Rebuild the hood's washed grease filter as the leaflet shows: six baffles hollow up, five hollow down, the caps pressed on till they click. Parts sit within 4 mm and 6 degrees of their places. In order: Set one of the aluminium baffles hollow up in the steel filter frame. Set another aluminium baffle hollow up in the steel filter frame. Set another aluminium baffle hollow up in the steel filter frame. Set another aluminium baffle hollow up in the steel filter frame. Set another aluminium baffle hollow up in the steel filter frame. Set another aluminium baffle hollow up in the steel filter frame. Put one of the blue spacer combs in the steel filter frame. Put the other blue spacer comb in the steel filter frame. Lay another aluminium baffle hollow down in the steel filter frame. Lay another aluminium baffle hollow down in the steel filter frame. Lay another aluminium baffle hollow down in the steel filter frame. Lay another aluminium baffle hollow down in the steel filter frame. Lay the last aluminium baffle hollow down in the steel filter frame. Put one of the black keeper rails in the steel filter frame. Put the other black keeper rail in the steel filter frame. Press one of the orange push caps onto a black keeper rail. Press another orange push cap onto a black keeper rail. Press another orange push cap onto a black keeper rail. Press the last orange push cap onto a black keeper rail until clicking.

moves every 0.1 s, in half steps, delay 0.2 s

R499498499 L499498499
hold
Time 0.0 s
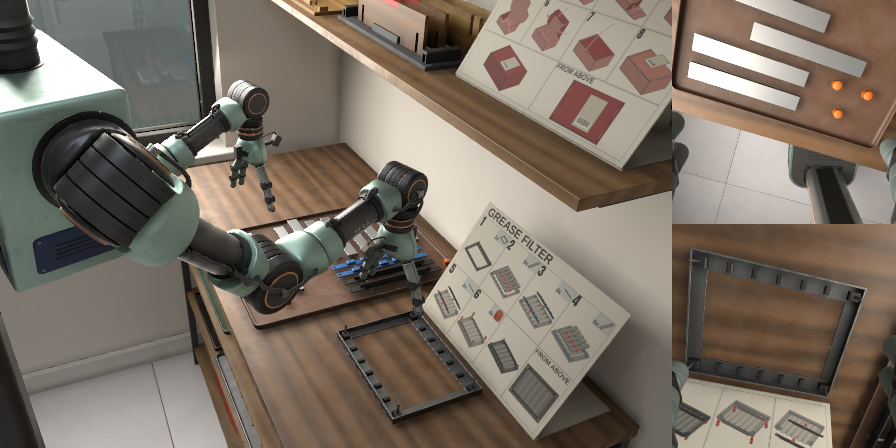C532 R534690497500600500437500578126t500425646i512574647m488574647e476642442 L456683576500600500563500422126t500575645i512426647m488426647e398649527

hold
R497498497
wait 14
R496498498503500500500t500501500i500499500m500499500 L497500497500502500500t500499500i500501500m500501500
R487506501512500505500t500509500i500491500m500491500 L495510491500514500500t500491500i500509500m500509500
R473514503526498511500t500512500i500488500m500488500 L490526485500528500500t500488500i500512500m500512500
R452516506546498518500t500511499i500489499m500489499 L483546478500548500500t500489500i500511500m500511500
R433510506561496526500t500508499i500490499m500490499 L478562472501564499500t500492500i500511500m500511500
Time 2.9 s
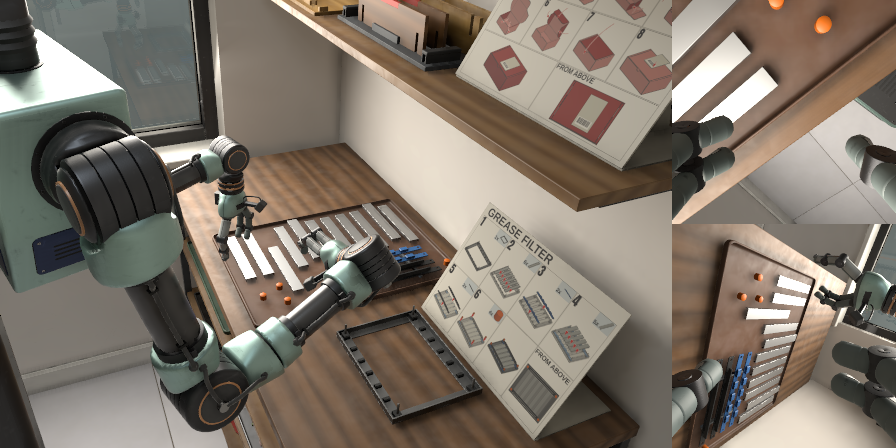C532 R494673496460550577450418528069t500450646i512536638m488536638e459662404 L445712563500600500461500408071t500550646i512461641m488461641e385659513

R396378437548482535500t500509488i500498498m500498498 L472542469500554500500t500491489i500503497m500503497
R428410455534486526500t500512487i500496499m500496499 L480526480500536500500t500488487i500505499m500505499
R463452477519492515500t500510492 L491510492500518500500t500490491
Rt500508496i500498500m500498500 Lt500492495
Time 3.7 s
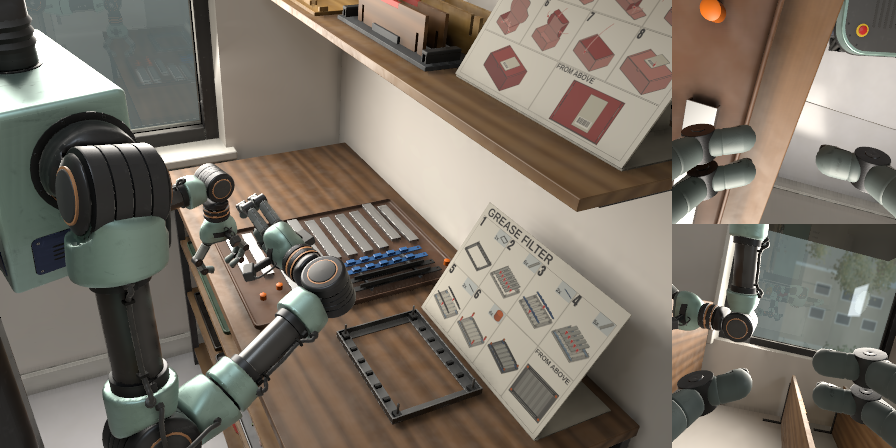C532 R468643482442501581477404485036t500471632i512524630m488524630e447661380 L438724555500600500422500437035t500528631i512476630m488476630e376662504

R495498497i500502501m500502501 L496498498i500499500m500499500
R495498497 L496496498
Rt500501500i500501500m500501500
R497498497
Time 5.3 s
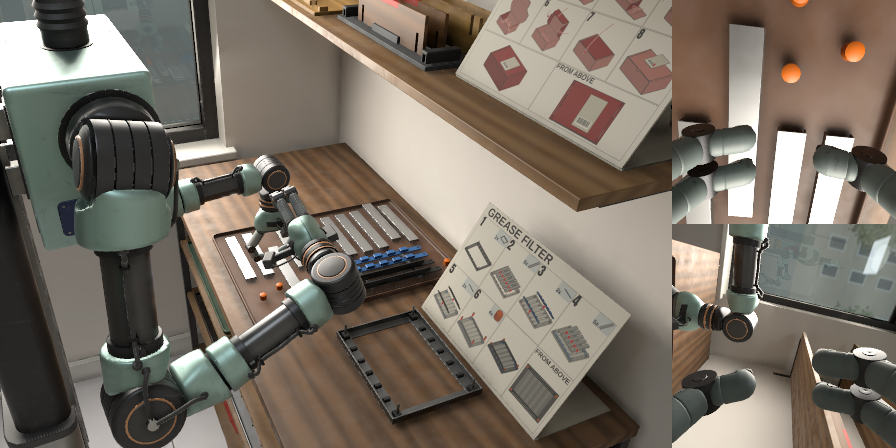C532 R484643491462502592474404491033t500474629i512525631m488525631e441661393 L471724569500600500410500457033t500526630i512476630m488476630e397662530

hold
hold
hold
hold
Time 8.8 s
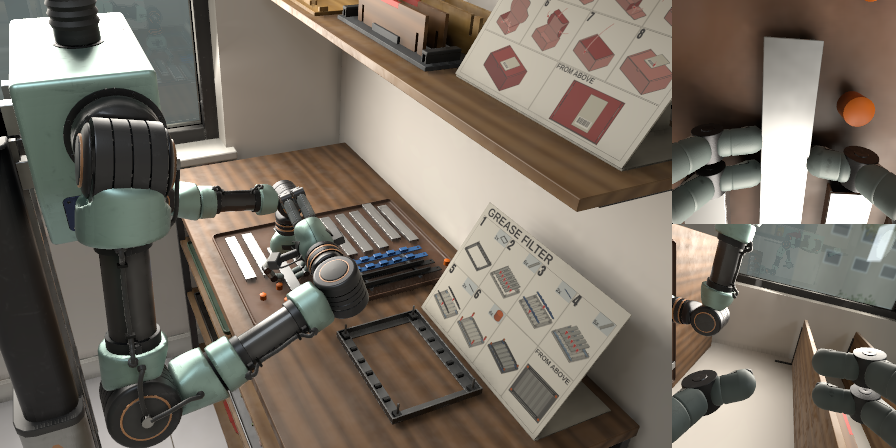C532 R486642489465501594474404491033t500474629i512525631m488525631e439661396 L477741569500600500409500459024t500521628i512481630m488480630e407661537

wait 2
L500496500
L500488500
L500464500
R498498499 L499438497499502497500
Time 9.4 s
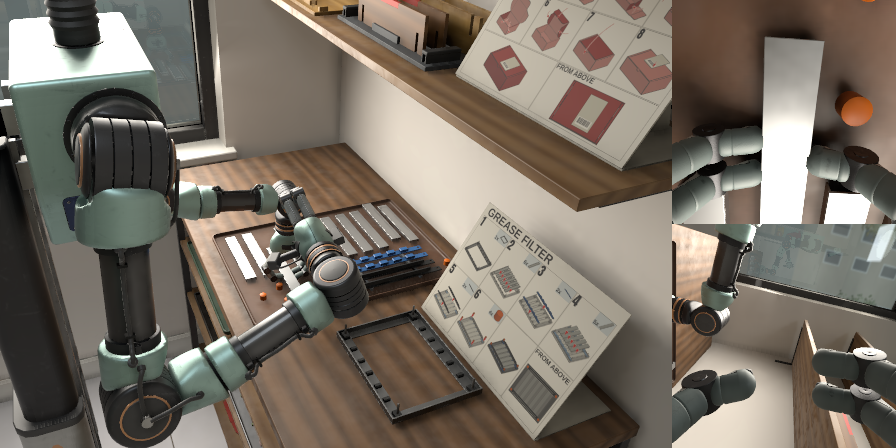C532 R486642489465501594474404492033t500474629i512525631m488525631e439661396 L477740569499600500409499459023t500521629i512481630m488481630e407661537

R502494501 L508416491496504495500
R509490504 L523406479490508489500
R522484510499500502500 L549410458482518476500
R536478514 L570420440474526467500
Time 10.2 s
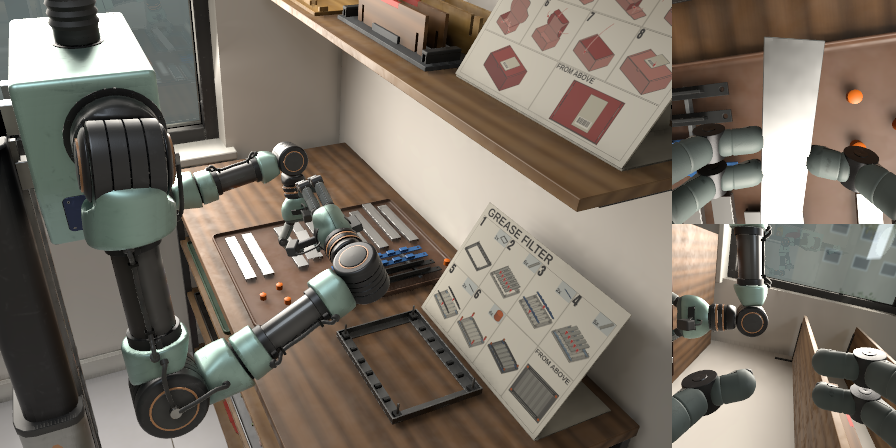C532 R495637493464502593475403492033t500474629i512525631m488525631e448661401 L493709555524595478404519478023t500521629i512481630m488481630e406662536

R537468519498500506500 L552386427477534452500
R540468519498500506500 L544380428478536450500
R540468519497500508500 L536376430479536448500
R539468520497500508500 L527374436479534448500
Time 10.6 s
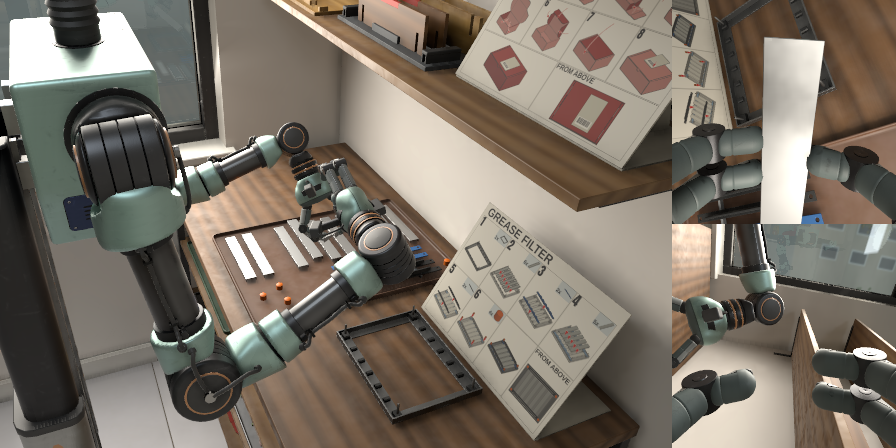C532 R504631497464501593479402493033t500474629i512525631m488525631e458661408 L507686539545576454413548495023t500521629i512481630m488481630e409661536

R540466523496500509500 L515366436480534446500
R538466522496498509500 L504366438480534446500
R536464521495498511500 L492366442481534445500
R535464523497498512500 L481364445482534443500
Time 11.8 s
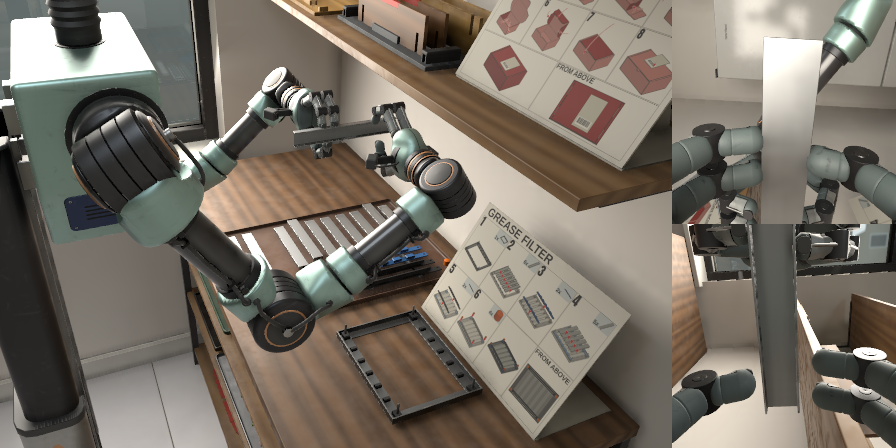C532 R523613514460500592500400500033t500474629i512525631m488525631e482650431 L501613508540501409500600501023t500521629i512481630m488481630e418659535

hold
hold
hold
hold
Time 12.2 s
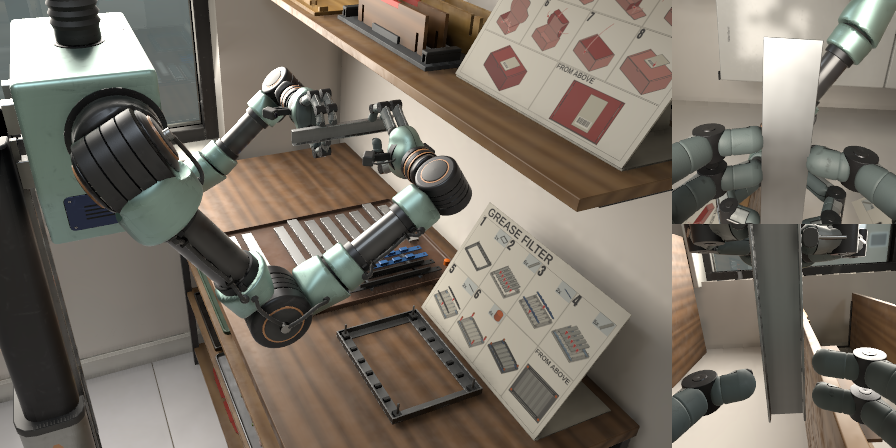C532 R522613515460500592500400500033t500474629i512525631m488525631e481651434 L501613508540500408500600500023t500521629i512481630m488481630e418659535

R499498502 L497500501
hold
hold
L498498499
hold
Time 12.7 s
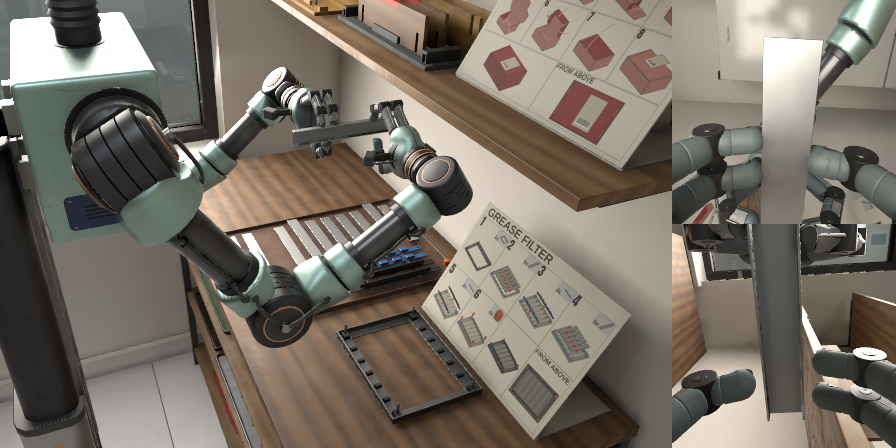C532 R522613515460500592500400500033t500474629i512525631m488525631e481650434 L501613508540500408500600500023t500521629i512481630m488481630e418659535

R498498499
R496498502
R489500510498500499500
R486500515497498498500
R485498519
R489496517
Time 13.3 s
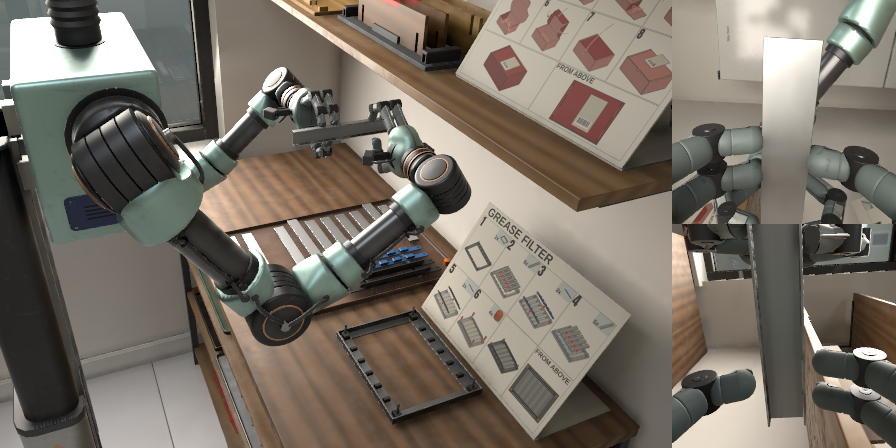C532 R521613517460501592500400501033t500474629i512525631m488525631e481650435 L501613508540500408500600500023t500521629i512481630m488481630e418659535

hold
R497498501
hold
hold
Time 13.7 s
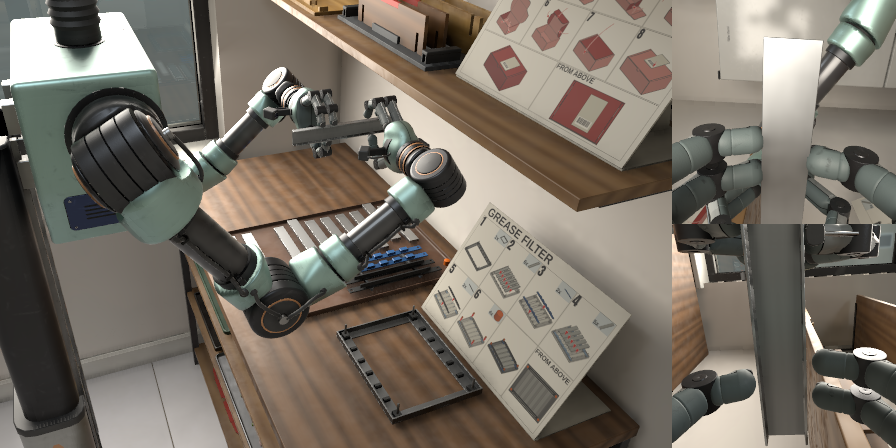C532 R520613520459502591499400502033t500474629i512525631m488525631e480650438 L501613508540500408500600500023t500521629i512481630m488481630e418659535

R497498498
Rt500504500i500496500m500496500
Rt500505500i500495500m500495500
Ri500495500m500495500
Rt500503500i500495500m500495500
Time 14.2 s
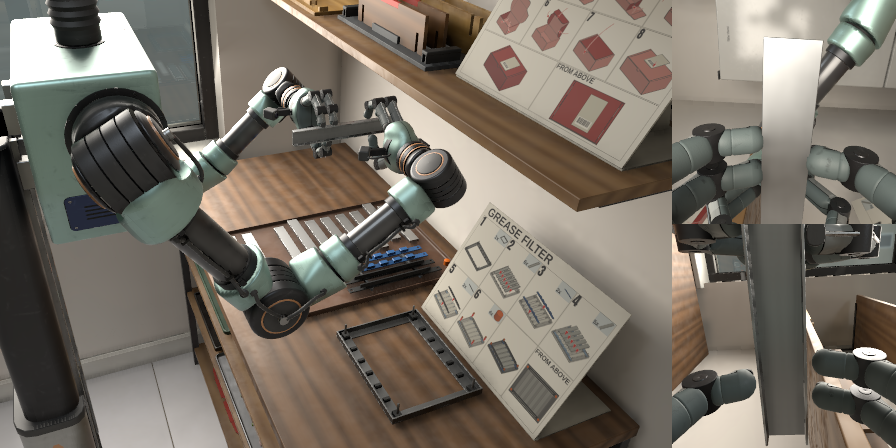C532 R520613520459502591499400502030t500476629i512523631m488523631e479650438 L501613508540500408500600500023t500521629i512481630m488481630e418659535

Rt500499499i500499499m500499499
Rt500503498i500497498m500497498
Rt500506496i500495497m500495497
Rt500507497
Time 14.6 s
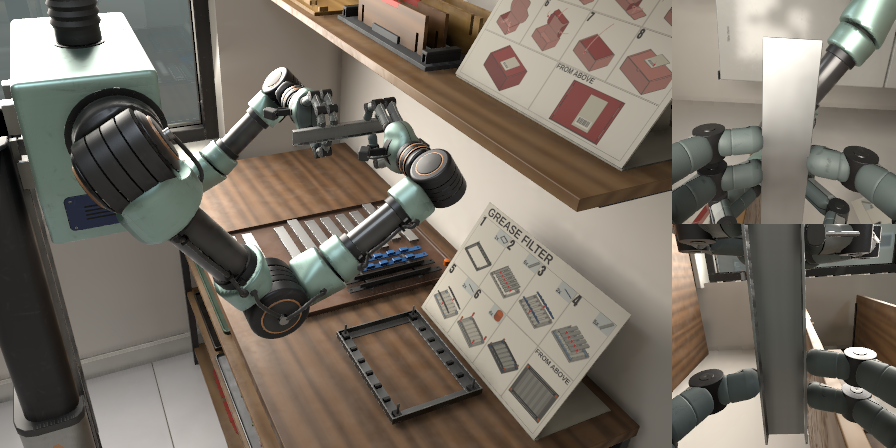C532 R520613520459502591499400502026t500477629i512520631m488520631e479650438 L501613508540500408500600500023t500521629i512481630m488481630e418659535

Rt500508497i500493498m500493498
hold
hold
hold
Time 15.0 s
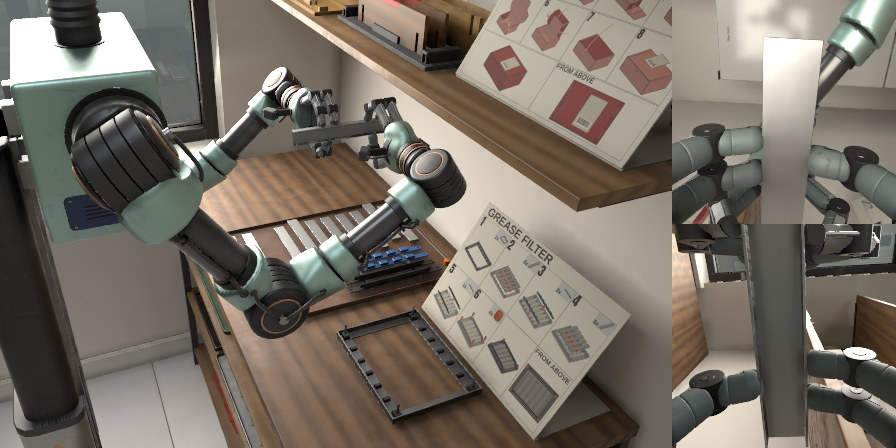C532 R520613520459502591499400502023t500479629i512519630m488519630e479650438 L501613508540500408500600500023t500521629i512481630m488481630e418659535

Lt500495498i500504498m500504498
Lt500498500i500501500m500502500
Lt500501500i500499500m500499500
Lt500502500i500498500m500498500
Lt500503500i500497500m500496500
Lt500503500i500497500
hold
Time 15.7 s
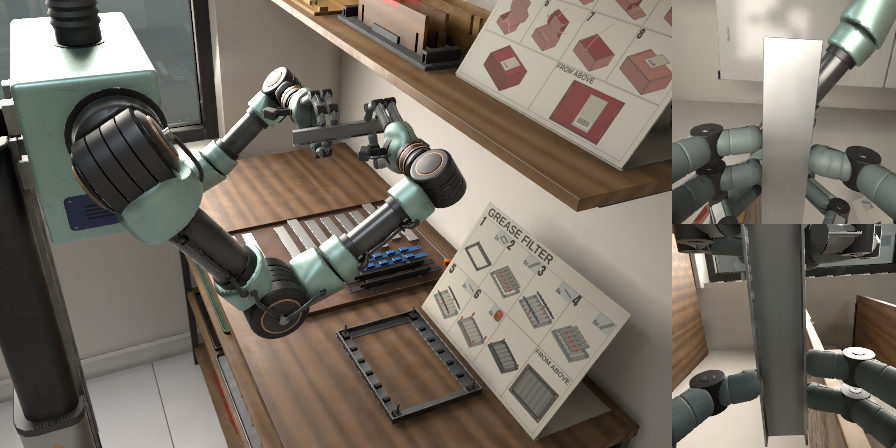C532 R520613520459502591499400502023t500479629i512519630m488519630e479650438 L501613508540500408500600500027t500523630i512480630m488480630e418659535

hold
Li500499500m500499500
Li500499500
hold
L496498502t500499500
L493500510
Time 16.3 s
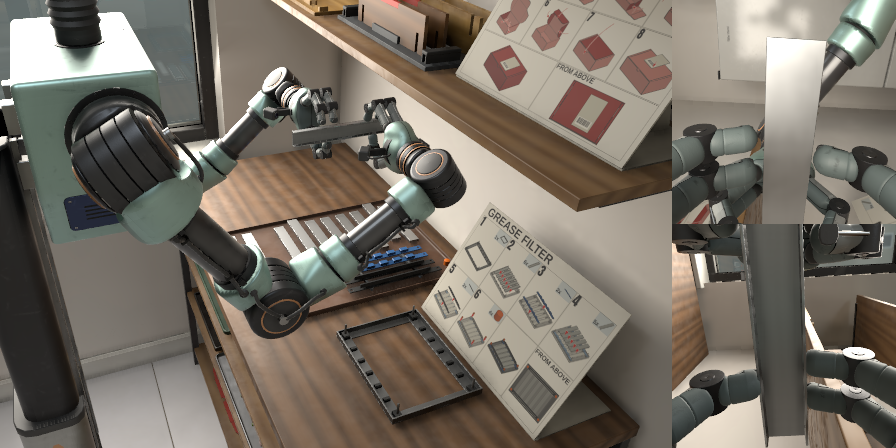C532 R520613520459502591499400502023t500479629i512519630m488519630e479650438 L501613508540500408500600500033t500526630i512476630m488476631e418659535

R502500494497502501500 L487502527
R508508491495504504500 L486510543502498504500
R521530497479510518500 L503536554505490515500
R533554507464520534500 L524566558508482529500
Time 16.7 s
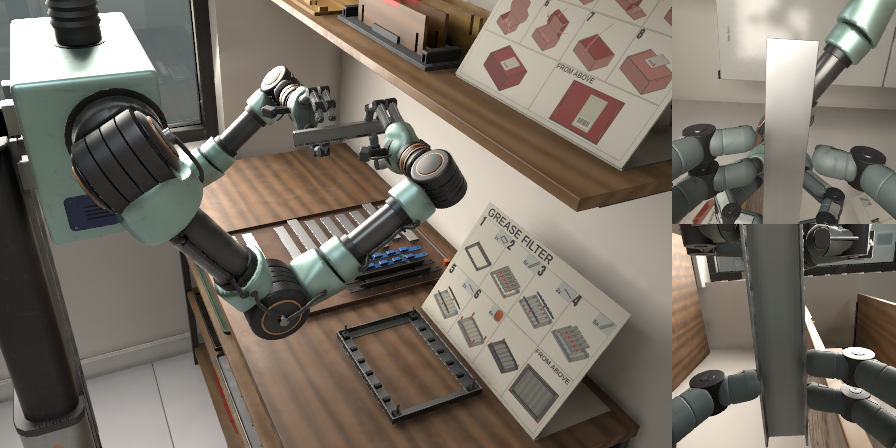C532 R521614519460503592500400503023t500479629i512519630m488519630e480650438 L500614512540501408500600500032t500525629i512476630m488476631e416659539

R545572512452528545500 L540592557510476540500
R549582513448534552500 L546606558514474545500
R551588506445542555500 L541616562515472547500
R549586501448546555500 L531616566515470547500
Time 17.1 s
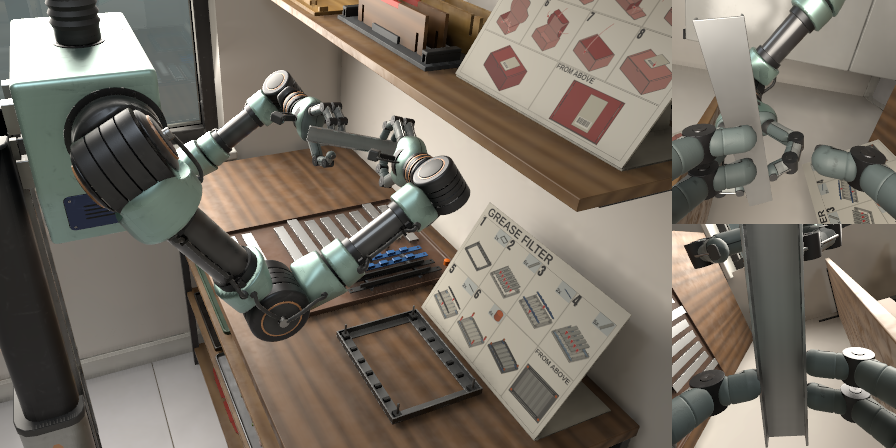C532 R529626521471519594527408527023t500479629i512519630m488519630e480650437 L506629524550516415477597505032t500525629i512476630m488476631e411658549

R546586492450550551500 L520616568517468547500
R542584487454552549500 L513616572517468547500
R540586478455556547500 L501616577517468547500
R537588472457560548500 L492614578517468547500
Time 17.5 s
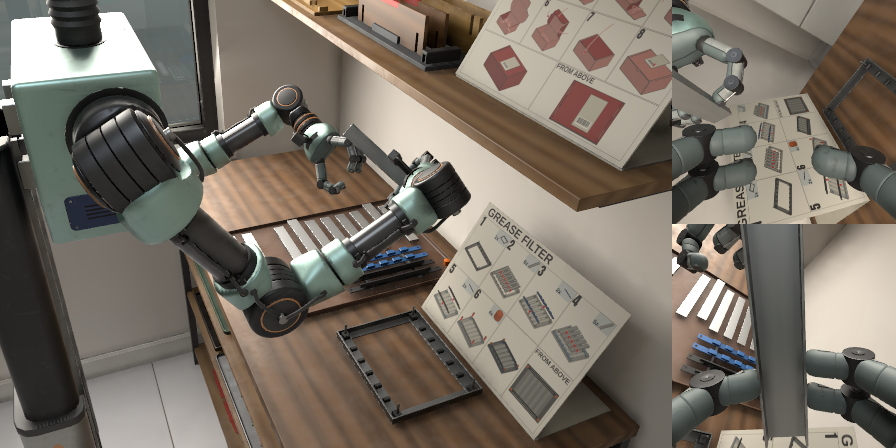C532 R540646520490546588569440539023t500479629i512519631m488519630e479650439 L513655539556543429445583506032t500525629i512476630m488476631e410657552

R533588464459564545500 L484610580517470544500
R528590456460566543500 L475608584520468544500
R521592449462568540500 L463604583520468544500
R514594442463570536500 L456602583520468544500
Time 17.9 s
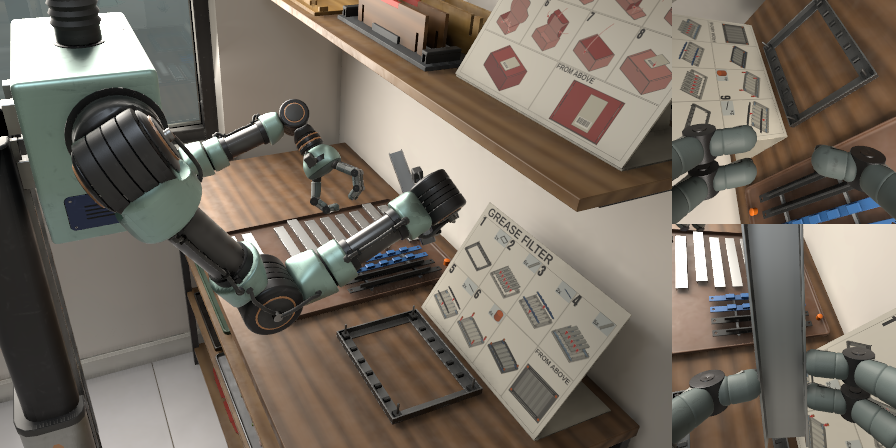C532 R548665514505570572596478515023t500479629i512519631m488519630e477651441 L511680556551568448420560499032t500525629i512476630m488476631e409656555

R505596437462570533500 L447592582521470542500
R499602428462574530500 L439588584522468543500
R492604424459574526500 L431584584523468541500
R484602418460572522500 L427576584524470540500
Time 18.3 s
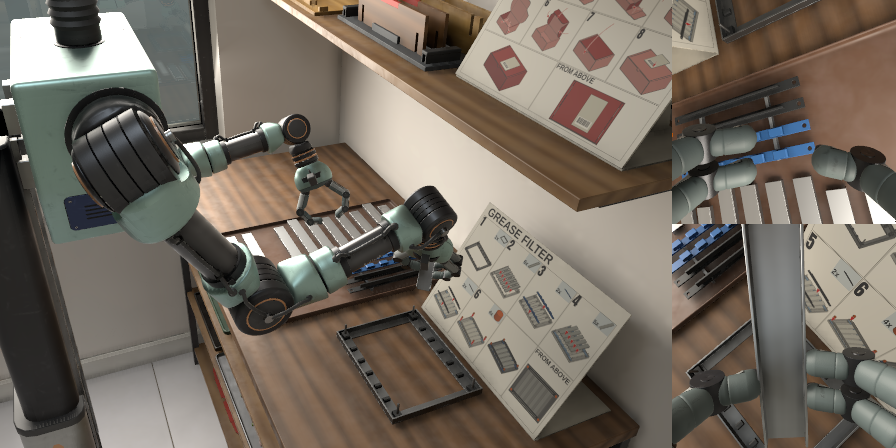C532 R551687501514589544594502467023t500479629i512519631m488519630e473652442 L501701575536588469407533486032t500525629i512476630m488476631e408656557

R475604410455572518500 L417570584526470541500
R468606406453568515500 L416560579526472538500
R465598411454560508500 L429544562521478530500
R466590421459552504500 L447530545516484522500
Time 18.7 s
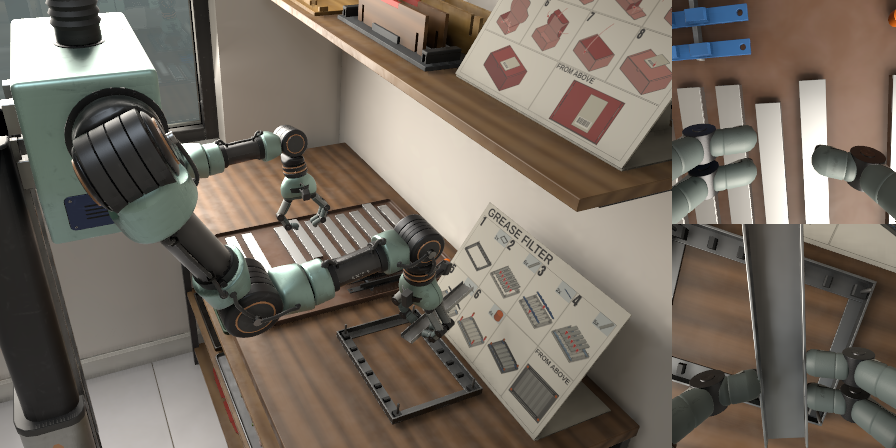C532 R548709483513599508566497425023t500479629i512519631m488519630e469654442 L485718594514599490406510469032t500525629i512476630m488476631e407655560

R476578449473532502500 L473512523509490513500
R490566475488514500500 L491502506
R497550491
R498534496500502500500i500493496m500493497
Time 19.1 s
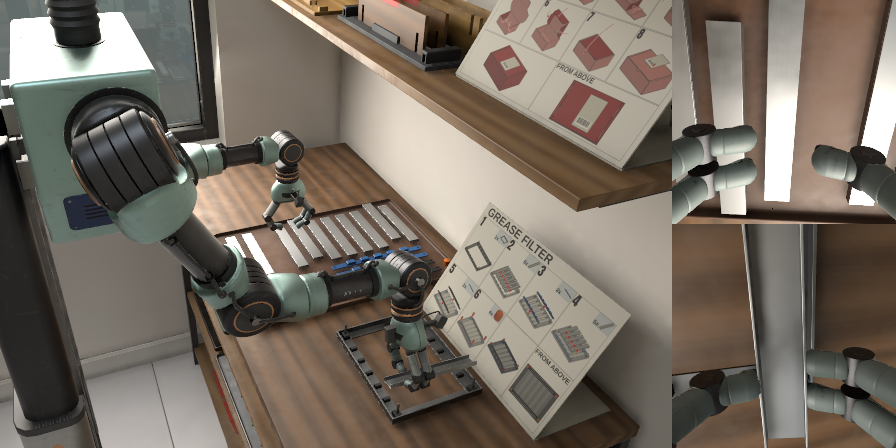C532 R542728469508598480540479411023t500479629i512519631m488519630e468654443 L475724602501600500409500459032t500525629i512476630m488476631e407654561

R498516499
hold
R498498499
hold
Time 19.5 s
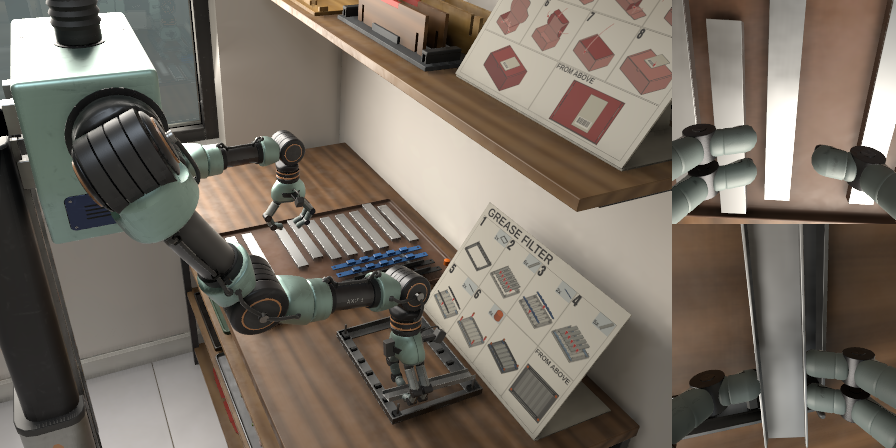C532 R542734468507598480539478410023t500479629i512519630m488519630e471653443 L475724602500600500409500459032t500525629i512476630m488476631e407654561

hold
hold
R499498497
R500496496 L500496496
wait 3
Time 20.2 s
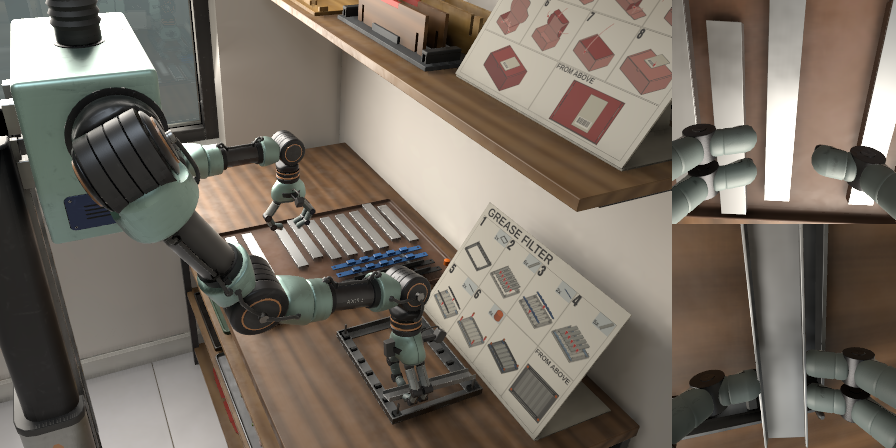C532 R542734468508598480539478410023t500479629i512519630m488519630e471653443 L476723602500600500409500459032t500525629i512476630m488476631e407654561

R497504498501498498500 L497518498
R496510500 L496538500
R496512500502498501500 L496554500500502500500
R498510499501500503500 L497558501
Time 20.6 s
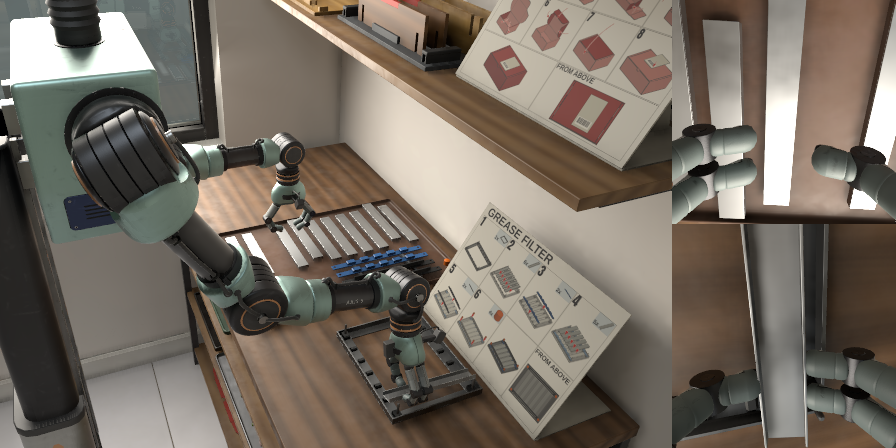C532 R542735468508598480540479411023t500479629i512519630m488519630e471653442 L475728602500600500409500459032t500525629i512476630m488476631e408654560

R501508498 L497548498
R504506500499500502500 L497532498
R503504502500498500500 L497516498
R500504500502500497500 L493506496
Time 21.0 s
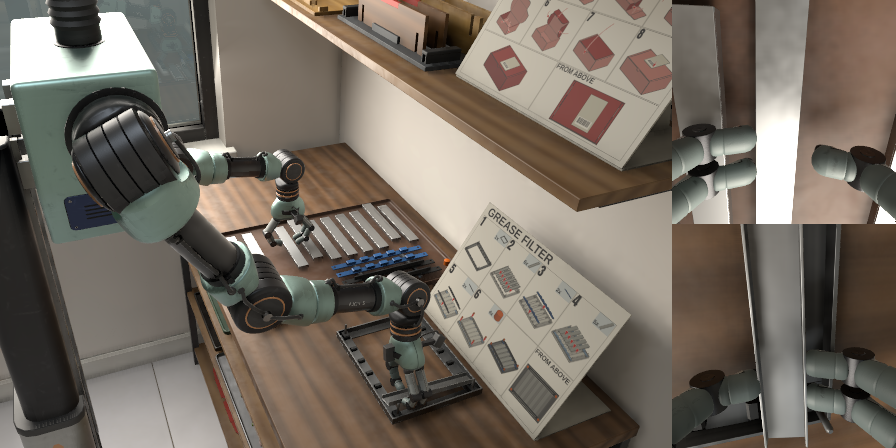C532 R542737468507598480540479411023t500479629i512519630m488519630e473652443 L475737602500600500408500460032t500525629i512476630m488476631e412654560

R498506499503500495500 L485504490
R499508497503500495500 L480504490
R499508497503500495500 L485506493
R498508499503500495500 L493506496
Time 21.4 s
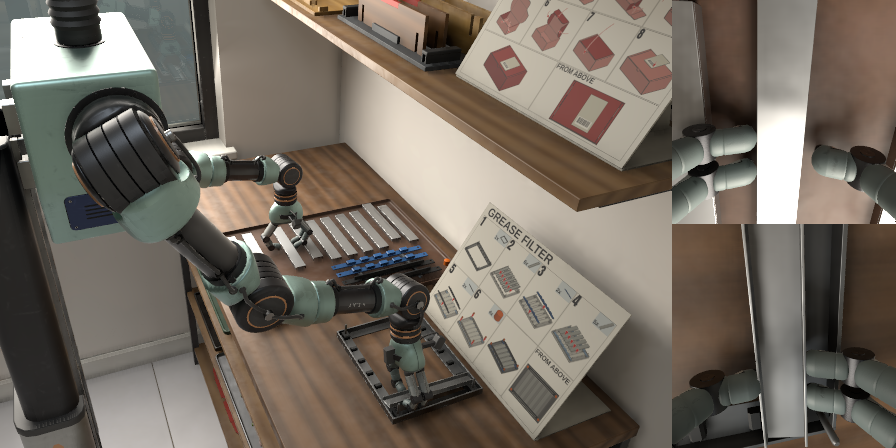C532 R543739469509598481540479411023t500479629i512519630m488519630e473652443 L472740601500600500408500460032t500525629i512476630m488476631e410655559

hold
hold
hold
Rt500504499i500496499m500497499 Lt500495500i500505500m500505500
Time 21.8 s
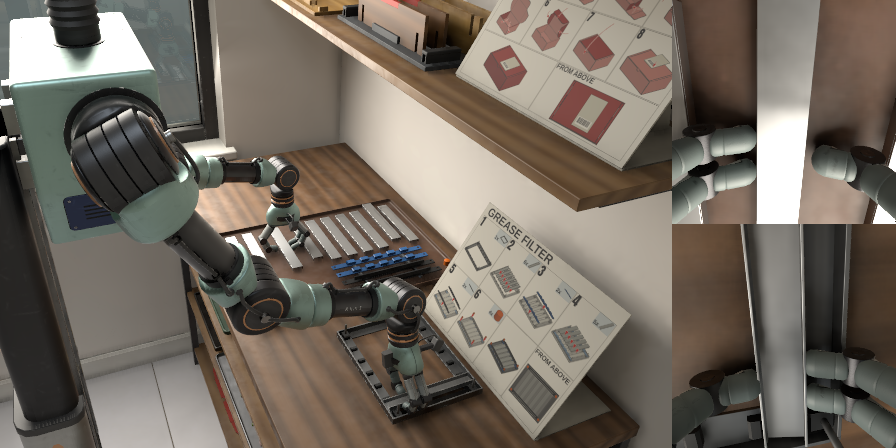C532 R543741469511598483539480410023t500479629i512519630m488519630e472652442 L472741601500600500408500460032t500525629i512476630m488476630e410655559

Rt500499500i500499500m500499500 L498500499
Rt500499500i500501500m500501500
Rt500498500i500503500m500503500 Lt500502500i500499500m500499500
Rt500497500i500504500m500504500 Lt500499499i500501499m500501499
Lt500496498i500504499m500504499
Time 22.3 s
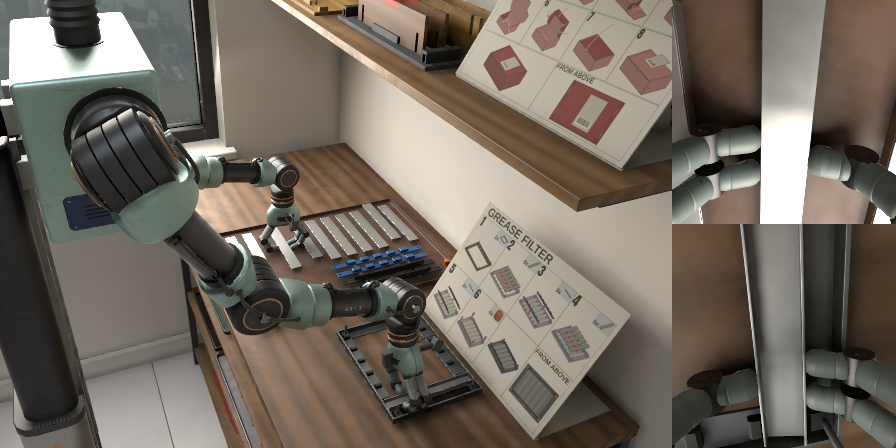C532 R543740469511598483539480410026t500477629i512520631m488519631e472653442 L472741601500600500408500460025t500522629i512479630m488479630e410655559

Rt500497500m500503500 Lt500494497i500505498m500505498
Rm500503500 Lt500495498
Lt500494498i500505499m500505499
Rt500499500
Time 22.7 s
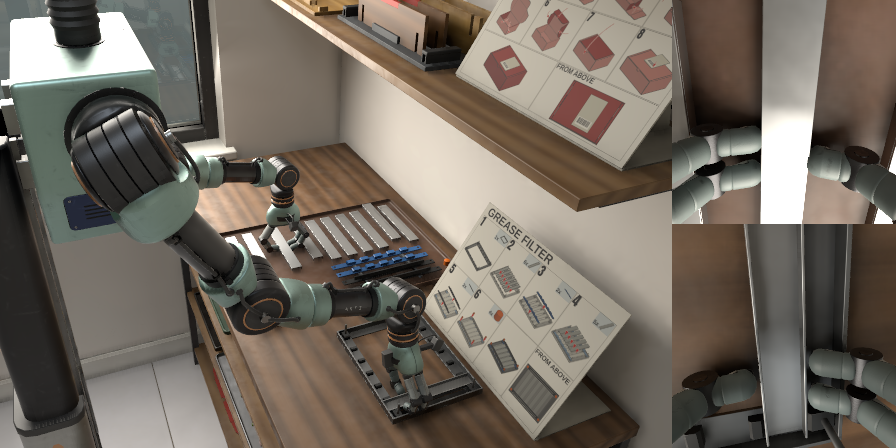C532 R543740469511598483539480410031t500475629i512523631m488522630e472653442 L472741601500600500408500460024t500521628i512480630m488480630e410655559

hold
Lt500494498i500506498m500506498
hold
R498496496t500501500i500500499
R498488496
R499474497m500501501
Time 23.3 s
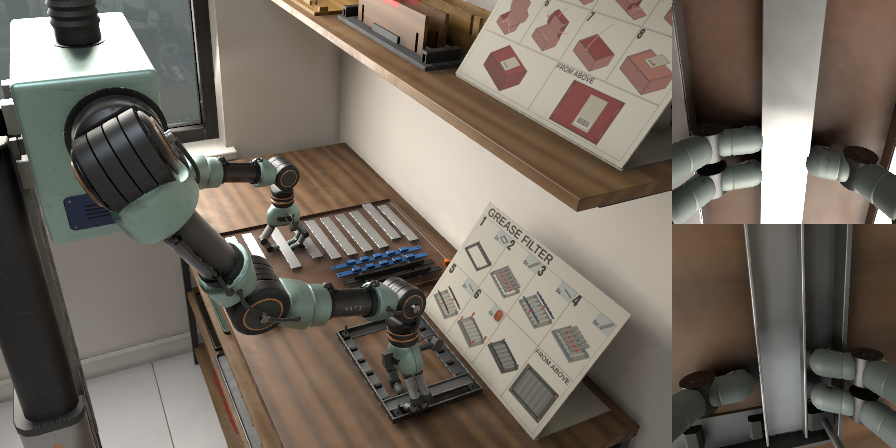C532 R543740469511598483539479410033t500473629i512523631m488524630e472653442 L472741601500600500408500460023t500521629i512481630m488481630e410655559

R498450499i500501500 L498496496
R497422501 L498492496
R498420499t500500501i500501501 L498472499
R498442499 L500442500
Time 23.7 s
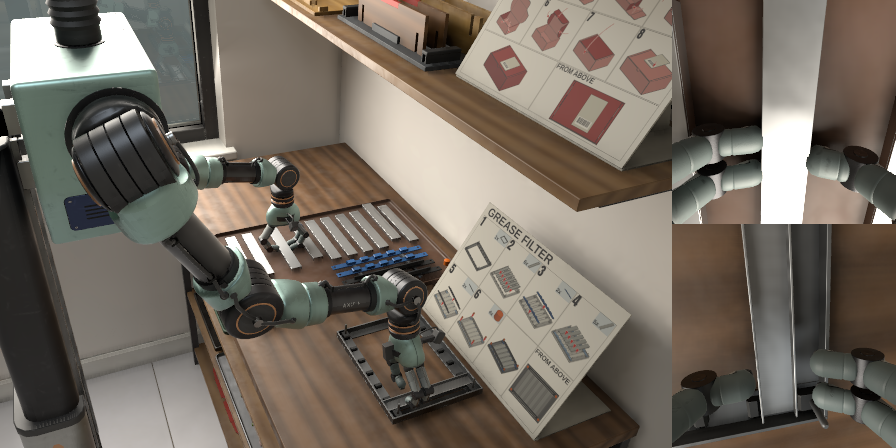C532 R543733469511598483539480410033t500474629i512523630m488525631e469654442 L472741601500600500408500460023t500521629i512481630m488481630e409655559

R494472501504502500500 L508416491499502497500
R490488508515502503500 L522400476496504488500
R481496519530504505500 L540398452489508476500
R471492531547506509500 L559398426482512462500
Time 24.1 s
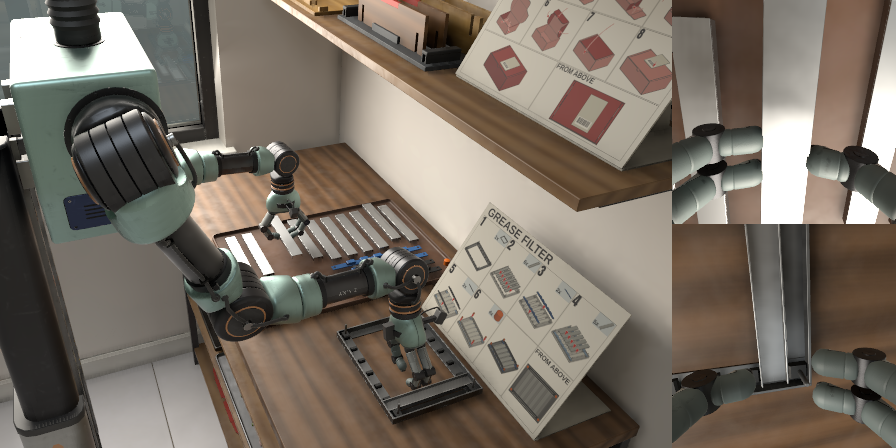C532 R542723469511598485539482410034t500474630i512524631m488525631e465655442 L473728600502600500408502461023t500521629i512481630m488481630e405655559

R465478539560506510500 L566402405476516456500
R460462543565502511500 L560402391472518455500
R457446544565500511500 L548406386468520458500
R452430545564498508500 L535408382464520460500
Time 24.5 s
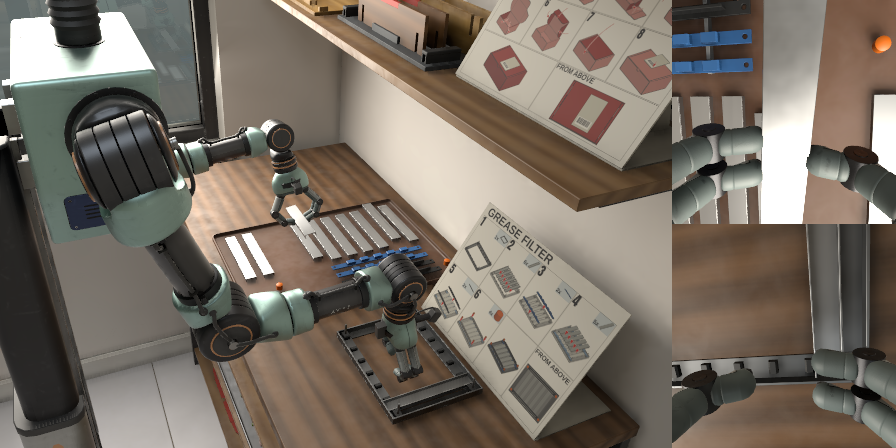C532 R536720478505598520536517408034t500474630i512524631m488525631e461659434 L486707584528595485408522468023t500521629i512481630m488481630e398656559

R447412542564496508500 L522410381462520463500
R439396539566492509500 L511408376458520466500
R433386530565488511500 L497412379457520470500
R423372524563484512500 L489410376454520472500
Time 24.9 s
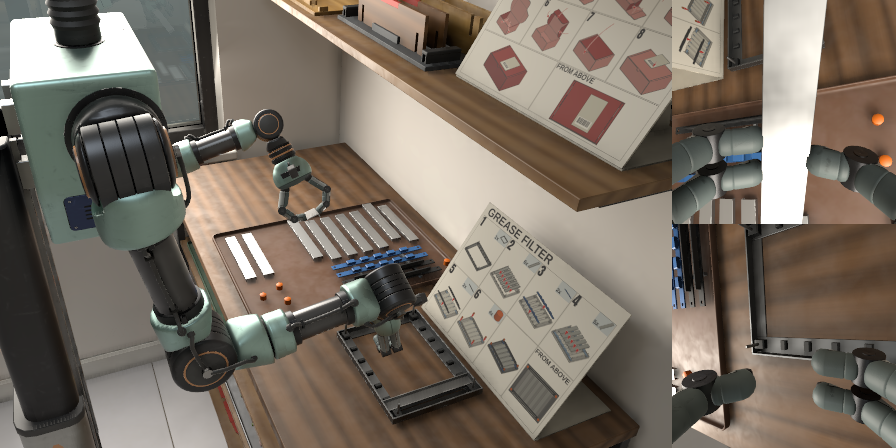C532 R526704488499580560535557426033t500474630i512524631m488525631e454662422 L493688559547578458412539473023t500521629i512481630m488481630e392657556

R415362514563482512500 L477408381450518475500
R407356507562480514500 L466402383444518476500
R402352496561478516500 L455398390440518478500
R398348484558476516500 L448396400438518482500
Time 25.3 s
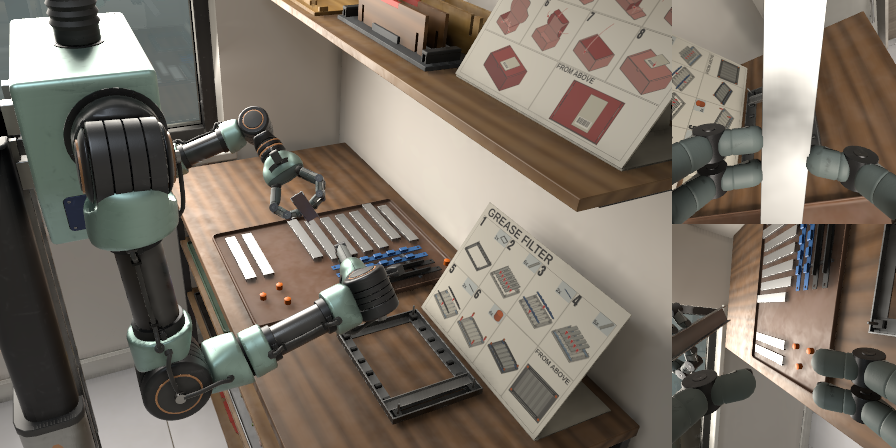C532 R509676493485545588536585462033t500474630i512524631m488525631e447663410 L490668533552549430416546470023t500521629i512481630m488481630e387659551

R409368479550476515500 L449404420444516483500
R434406481536482511500 L459424442455512488500
R464452489520490506500 L473454468471508493500
R486478496509494504500 L489478488
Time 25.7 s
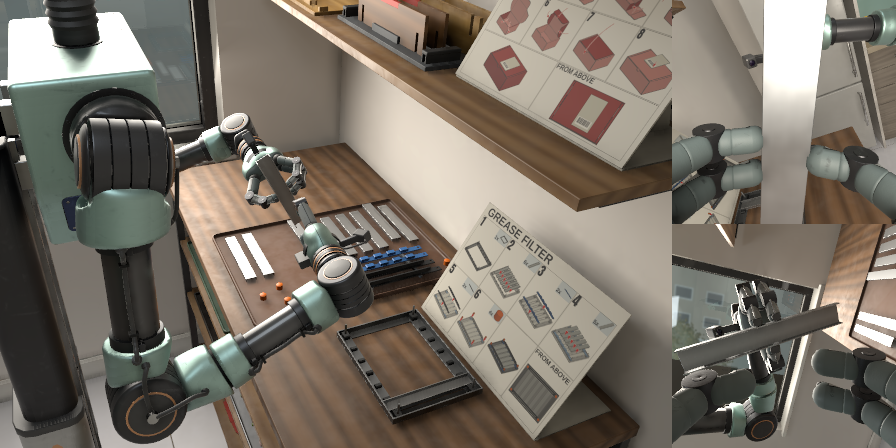C532 R489647491468509594529596501033t500474630i512524631m488525631e441661399 L479647513547511412418544462023t500521629i512481630m488481630e379660543

R497494501503498502500 L497494498
hold
hold
hold
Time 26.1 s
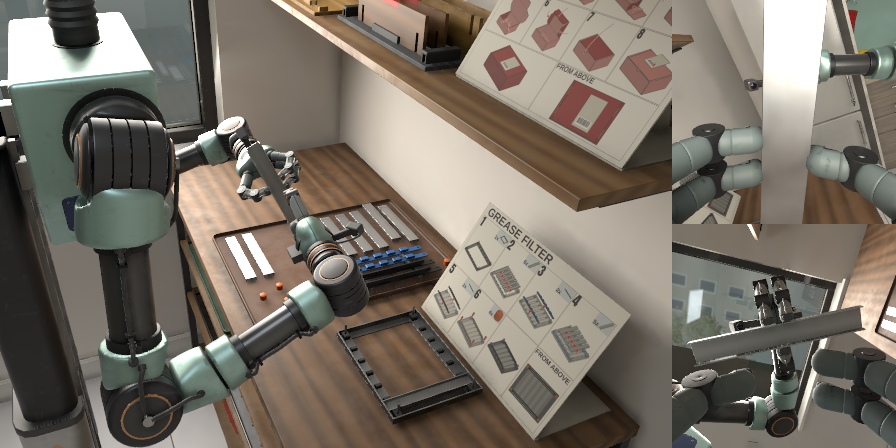C532 R487643490465502594527596508033t500474630i512524631m488525631e440661397 L477642510545502411418541460023t500521629i512481630m488481630e377661540

R495498497
R494498498 L497500498
hold
hold
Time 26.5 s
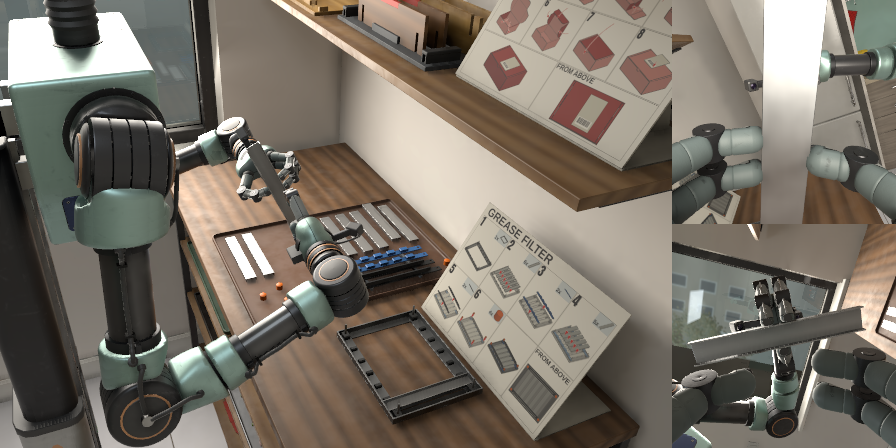C532 R486643490465502594527596508033t500474630i512524631m488525631e440661397 L477643510545502410418541460023t500521629i512481630m488481630e377661540

hold
L496498500 B500504500
B500515500
B500531500
B500546501
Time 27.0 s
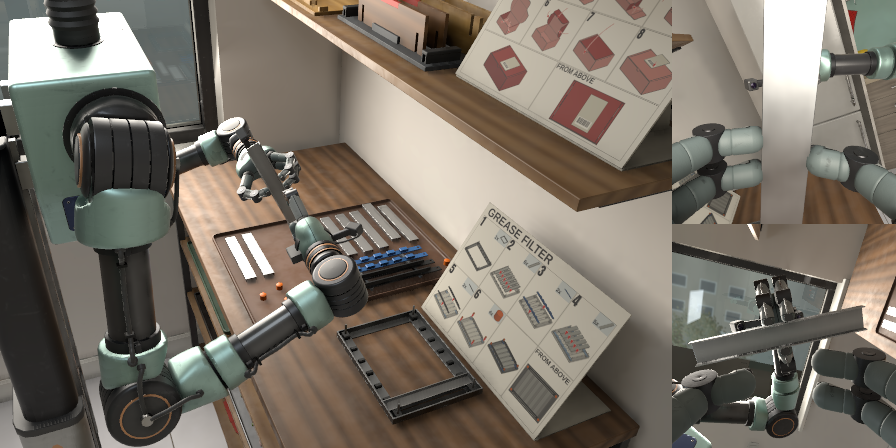C532 R486643490465502594527596508033t500474630i512524631m488525631e439661397 L477643510545502411418541460023t500521629i512481630m488481630e377660540

L490500520 B499554501
B499558501
B499556500
B500546500
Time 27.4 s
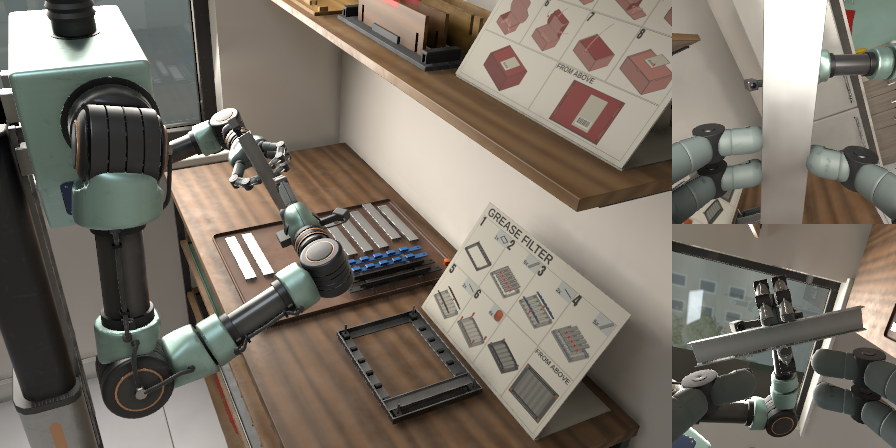C532 R478643509465502594527596508033t500474630i512524631m488525631e430661419 L469643529545502411418541460023t500521629i512481630m488481630e367660562

B500530500
B500514501
hold
hold
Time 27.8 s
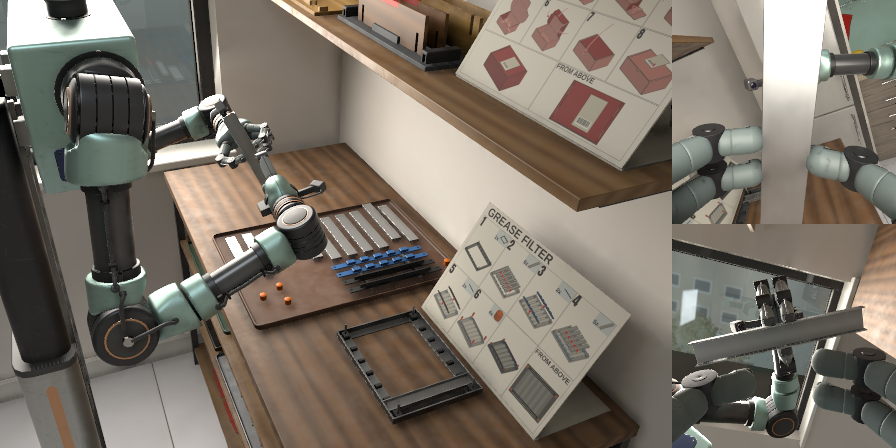C532 R470643526465503594527596507033t500474630i512524631m488525631e425661430 L461643546545501411418541460023t500521629i512481630m488481630e362661573

hold
hold
hold
hold
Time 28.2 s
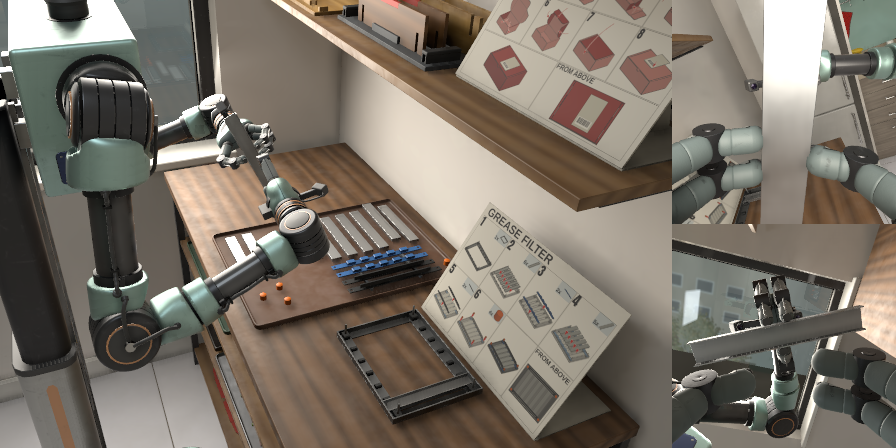C532 R471643523465502594526596508033t500474630i512524631m488525631e424661431 L462643543545502411418541460023t500521629i512481630m488481630e362661574

hold
hold
hold
hold
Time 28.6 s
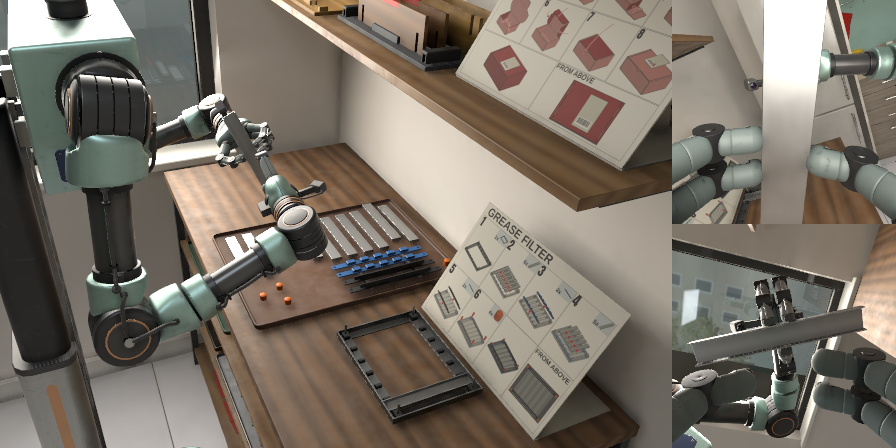C532 R470643525465502594527596508033t500474630i512524631m488525631e424661432 L461643546545502411418541460023t500521629i512481630m488481630e361660574

R499492502498500503500 L506494499506500487500
R499484504497498508500 L517488499514502471500
R503474507497498512500 L534478498523502450500
R506468509496496517500 L547470494530504436500
